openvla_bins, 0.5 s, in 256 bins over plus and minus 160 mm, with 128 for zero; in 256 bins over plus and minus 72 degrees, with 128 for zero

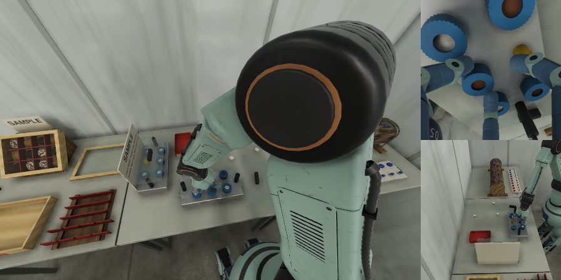R -14 194 647, 16 52 84, 69 -67 29, 45, tips 0 -29 146, 27 15 147, -27 16 147. Base. Camera 1519, 0 -66 -75

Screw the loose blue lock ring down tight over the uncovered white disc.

102 143 116 128 128 128 85 128 125 128 128 128 128 128 128 128 128 128 128
